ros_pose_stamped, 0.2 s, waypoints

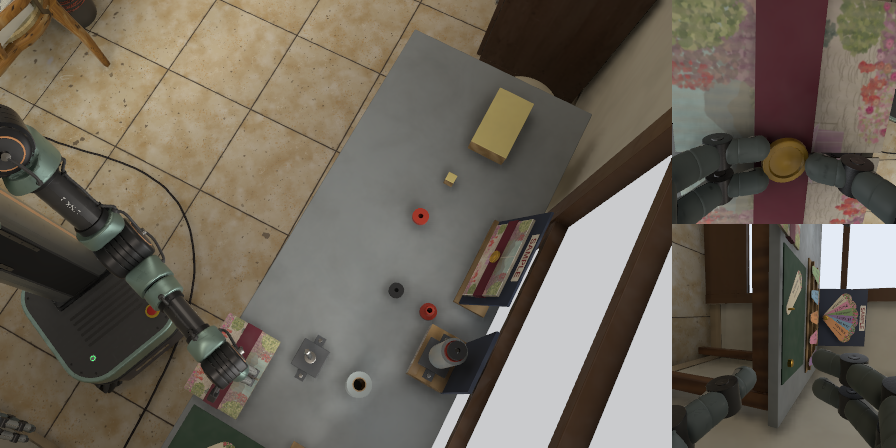R 364 -151 866, 81 47 -35, 30 18 94, 40, tips 0 -29 146, 12 28 147, -12 28 147. L 535 260 775, -10 -4 -99, -93 -35 11, 22, tips 0 22 130, 12 -17 129, -12 -17 130. Base. Camera 740 392 2189, -21 19 -96, 65 76 1
right_pose: {position: {x: 0.3645, y: -0.1509, z: 0.8661}, orientation: {x: 0.409, y: 0.712, z: 0.492, w: 0.288}}
right_gripper: {position: 0.0400}
right_thumb: {thumb_x: 0.0000, thumb_y: -0.0289, thumb_z: 0.1459}
right_index: {index_x: 0.0115, index_y: 0.0281, index_z: 0.1467}
right_middle: {middle_x: -0.0115, middle_y: 0.0282, middle_z: 0.1468}
left_pose: {position: {x: 0.5352, y: 0.2597, z: 0.7746}, orientation: {x: 0.821, y: -0.569, z: -0.030, w: 0.045}}
left_gripper: {position: 0.0221}
left_thumb: {thumb_x: 0.0000, thumb_y: 0.0222, thumb_z: 0.1300}
left_index: {index_x: 0.0115, index_y: -0.0169, index_z: 0.1295}
left_middle: {middle_x: -0.0115, middle_y: -0.0171, middle_z: 0.1298}
base: {forward: 0.0000, left: 0.0000, turn_left: 0.000}

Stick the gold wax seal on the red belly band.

right_pose: {position: {x: 0.3645, y: -0.1509, z: 0.8661}, orientation: {x: 0.409, y: 0.712, z: 0.493, w: 0.289}}
right_gripper: {position: 0.0401}
right_thumb: {thumb_x: 0.0000, thumb_y: -0.0287, thumb_z: 0.1459}
right_index: {index_x: 0.0115, index_y: 0.0280, index_z: 0.1468}
right_middle: {middle_x: -0.0115, middle_y: 0.0286, middle_z: 0.1468}
left_pose: {position: {x: 0.5350, y: 0.2594, z: 0.7731}, orientation: {x: 0.821, y: -0.569, z: -0.030, w: 0.045}}
left_gripper: {position: 0.0073}
left_thumb: {thumb_x: 0.0000, thumb_y: 0.0195, thumb_z: 0.1277}
left_index: {index_x: 0.0115, index_y: -0.0150, index_z: 0.1293}
left_middle: {middle_x: -0.0115, middle_y: -0.0158, middle_z: 0.1298}
